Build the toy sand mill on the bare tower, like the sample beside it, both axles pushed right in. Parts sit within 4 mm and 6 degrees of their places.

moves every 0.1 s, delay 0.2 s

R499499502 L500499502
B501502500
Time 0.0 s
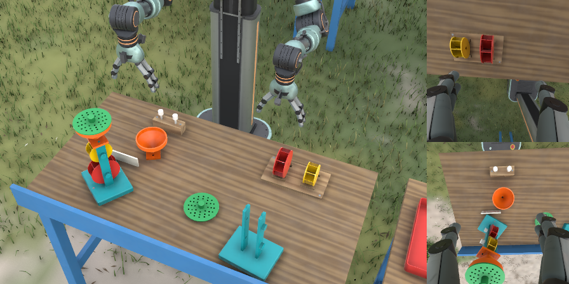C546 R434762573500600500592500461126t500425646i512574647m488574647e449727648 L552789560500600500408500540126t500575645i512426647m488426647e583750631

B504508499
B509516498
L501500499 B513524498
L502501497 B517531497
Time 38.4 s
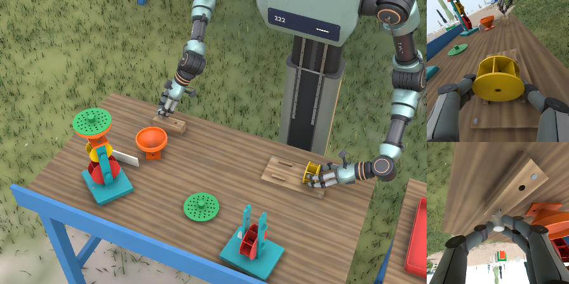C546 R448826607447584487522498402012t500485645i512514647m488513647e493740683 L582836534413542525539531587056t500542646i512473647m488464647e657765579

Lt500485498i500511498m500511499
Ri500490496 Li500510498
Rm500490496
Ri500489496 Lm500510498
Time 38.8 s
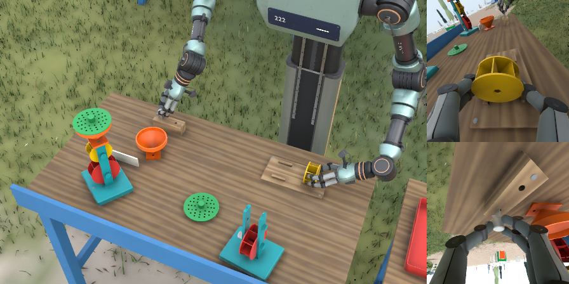C546 R448826607447584487522498402012t500485645i512514647m488513647e493740683 L582836534413542525539531587051t500538645i512475646m488466646e657765579

R500498500t500513495
R500494500 L500495500
R500489500 L500490500
R500479500 L501481500
R500470499 L500474498
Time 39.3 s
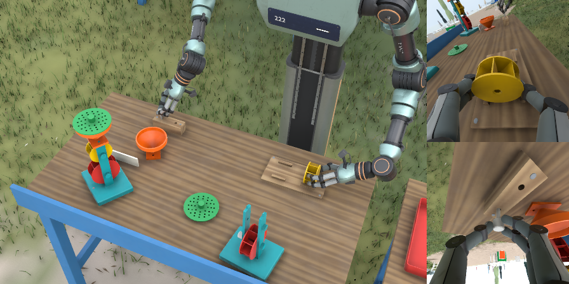C546 R448825607447584487522498402012t500485645i512514647m488513647e491738683 L582835534413542525539531587051t500538645i512475646m488466646e658764579

R503467493500500497500 L496468493
R507469484499502494500 L492466486
R512471472497503489500 L489464478501501501500
R517472462496504486500 L486463472501502501500
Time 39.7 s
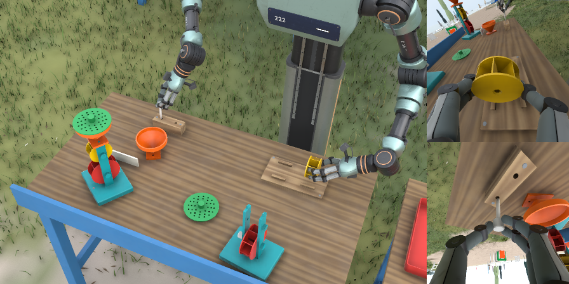C546 R449814605449585486522498402011t500485645i512514647m488513647e474725681 L581824532413542525539531587051t500538645i512475646m488466646e663761579

R520475457496505484500 L484464470501502501500
R521475454496506482500 L484463470501502500500
R522475454496505482500 L485462470501502500500
R521476455496505483500 L485463471
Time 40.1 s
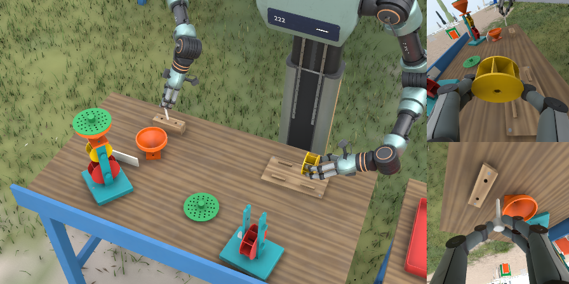C546 R456803589466593485514489402011t500485645i512514647m488513647e467728673 L575809521413541527541530586051t500538645i512475646m488466646e663763570

R522477455495505482500 L484463471501501501500
R522476454495505482500 L484463470501501501500
R522476454495505482500 L484462470501502501500
R522476454495505482500 L484463470
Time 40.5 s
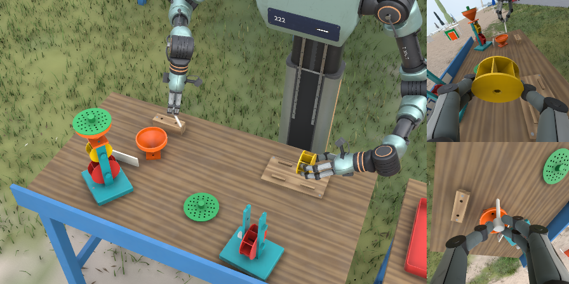C546 R465793570489597480503480402011t500485645i512514647m488513647e474749658 L568794509414541530543529585051t500538645i512475646m488466646e658764558

R521476455496505483500 L484463471501502501500
R522475455496505483500 L484462471
R522476455495505482500 L484462471500502501500
R521477456495505482500 L484463471500502500500
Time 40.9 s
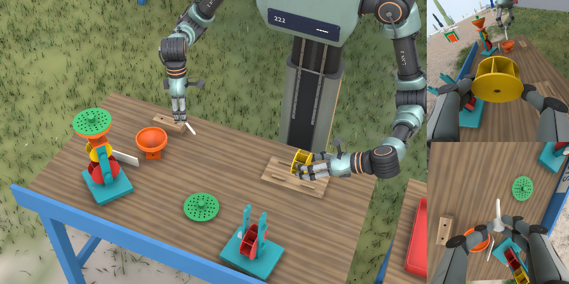C546 R474784551512596474490475404011t500485645i512514647m488513647e481762634 L561779496414540533545528585051t500538645i512475646m488466646e649764544

R521476456495505482500 L484461471
R521476456495505483500 L484462471501501500500
R521477456495505483500 L484463471501501500500
R522477456496505483500 L484462471501502501500
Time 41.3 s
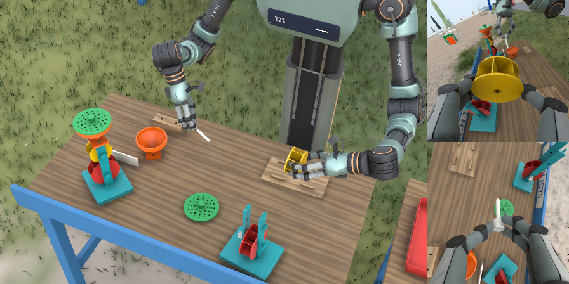C546 R483774532533588466477473406011t500485645i512514647m488513647e486764613 L554764484415540535547528584051t500538645i512475646m488466646e638760530

R522477456496506482500 L484462471
R521477456495506483500 L484463471500501500500
R521477457495505483500 L484463472500501500500
R522476457495505482500 L484461472500502500500
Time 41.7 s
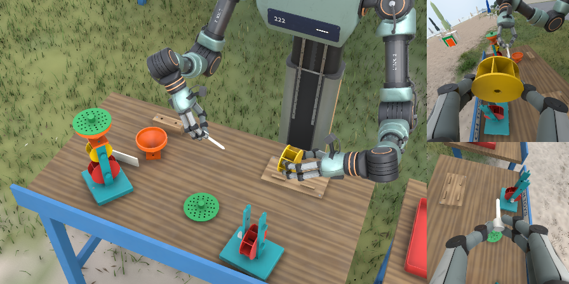C546 R492765513551576459463475410011t500485645i512514647m488513647e491762597 L547749471416538537549527583051t500538645i512475646m488466646e625752516

R521477458495505483500 L485463473501502500500
R520479461495505484500 L486465474
R515484471496504488500 L489474481
R510489482498503492500 L493482489500500500500
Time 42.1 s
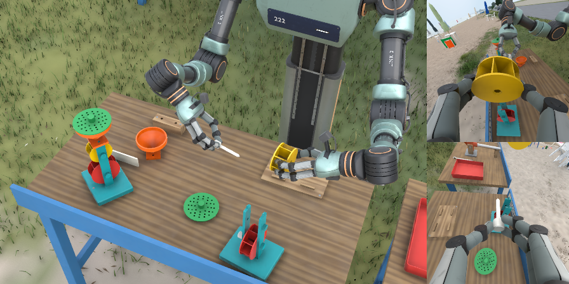C546 R500755494564559450452480415011t500485645i512514647m488513647e496758585 L541734459417538540552525582051t500538645i512475646m488466646e614738505

R505494492 L497491497
R502497499499501499500
hold
hold
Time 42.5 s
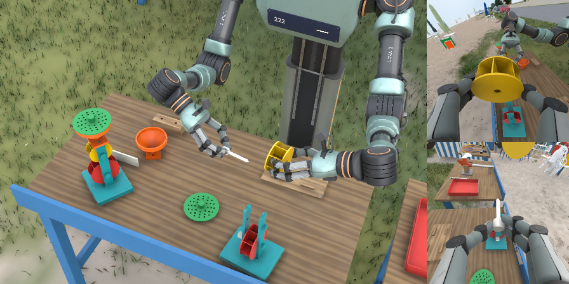C546 R504751487568551447447483417011t500485645i512514647m488513647e497757582 L538728454417538541552525582051t500538645i512475646m488466646e611733502

hold
hold
R500499501
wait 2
R500500501 L501500502
R500505501e499504498 L500505502e499504499
R500512502e499512498 L500511502e498511499
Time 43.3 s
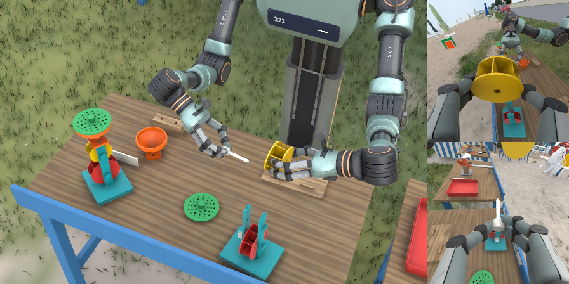C546 R504751487568550446447482417011t500485645i512514647m488513647e497757582 L538728455417538541552525582051t500538645i512475646m488466646e612733502

R500519502e499519498 L500518502e498518499
R500523501e500521499 L500523501e499520499
R500526501e500521500 L500526501e499521500
R501525501e500521500 L500525502e499521500
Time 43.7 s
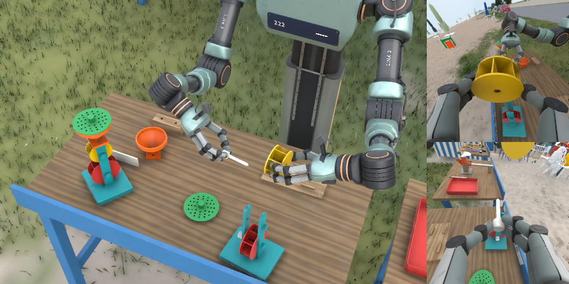C546 R504758487568551446447483417011t500485645i512514647m488513647e497764582 L538734455417538541552525582051t500538645i512475646m488466646e612740502

R501519502e499520498 L501519502e499519499
R500519502e499520498 L501519502e499519499
R500519501e499520498 L501519502e498518498
R500521501e499520498 L500520502e498519499
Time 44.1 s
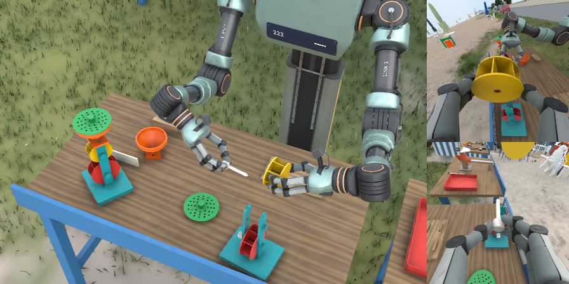C546 R504767487568550446447483417011t500485645i512514647m488513647e498773583 L538744455417538541552525582051t500538645i512475646m488466646e612749502

R500519501e499519498 L500519501e498518498
R500520502e499520498 L500520501e498519499
R500519502e499520498 L500519501e498519498
R500520501e499520498 L500519502e498519499
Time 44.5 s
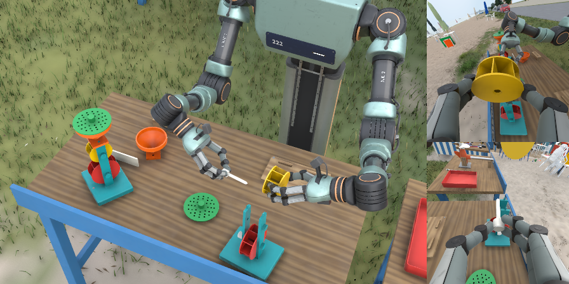C546 R504776487568550446447483417011t500485645i512514647m488513647e498782583 L538753455417538541552525582051t500538645i512475646m488466646e612758502

R500521501e499520498 L500520502e499520499
R501520501e499520498 L500519502e499519499
R501517501e499520497 L501517501e498518498
R500512501e498517496 L501512501e498515497
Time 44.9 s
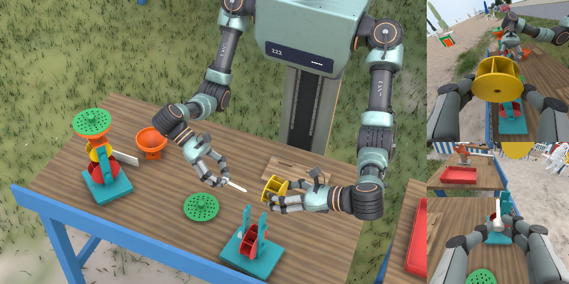C546 R504785487568550446447483417011t500485645i512514647m488513647e498790583 L538762455417538541552525582051t500538645i512475646m488466646e612767502

R500505501e498509497 L501506501
L500500502
Rt500512495i500488495
hold
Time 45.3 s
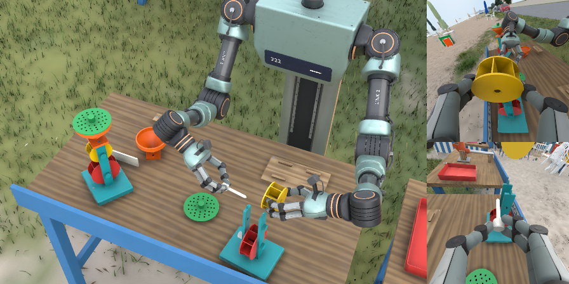C546 R504790487568550446447483417011t500485645i512514647m488513647e497795582 L538766454417538541552525582051t500538645i512475646m488466646e612771502

hold
R499502500 L498502502
R499505498 L495504504
R498509495 L491507507499500500500
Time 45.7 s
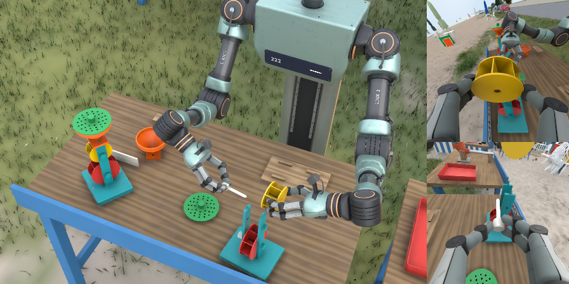C546 R504790487568550446447482417011t500485645i512514647m488513646e497795582 L538766455417538541552525582051t500538645i512475646m488466646e611771502

R497513493 L488509510
R496515491500500499500 L486511511499500499500
R496516491 L485512511
R496515491 L485512510499500499500
